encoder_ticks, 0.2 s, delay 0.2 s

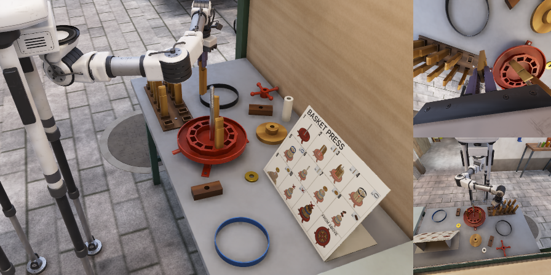R joints 35 94 -85 98 96 -94 31, 744 132 1008, -1 1 -100, 55 -84 -1, 11. Torso joints 689. Base. Camera 292 -1204 1798, 25 72 -64, 94 -34 -1
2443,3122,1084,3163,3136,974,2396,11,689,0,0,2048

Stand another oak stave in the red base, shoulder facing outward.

2474,3145,1121,3052,3147,925,1869,0,689,0,0,2048
